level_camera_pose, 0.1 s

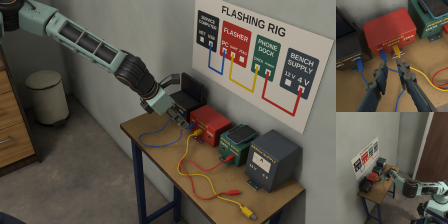R 39 646 815, 50 82 27, 48 0 -88, 23. Camera 745, 0 60 80, 100 0 0
R510662454550582527548500412023

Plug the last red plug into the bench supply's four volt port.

R517662439554582521538499408023
